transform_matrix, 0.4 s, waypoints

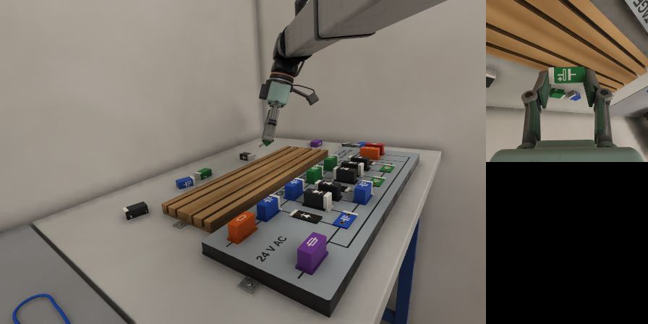R 688 -594 105, 12 34 -93, -62 76 20, 45. Base. Camera 279 -12 256, 63 -72 -30, -77 -63 -9
matrix: -0.778 -0.617 0.123 0.688 -0.551 0.762 0.341 -0.594 -0.304 0.197 -0.932 0.105; gripper: 0.045
base: 0.000 0.000 0.000

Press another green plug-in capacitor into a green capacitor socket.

matrix: -0.918 -0.293 -0.266 0.549 -0.330 0.938 0.108 -0.598 0.218 0.187 -0.958 0.116; gripper: 0.030
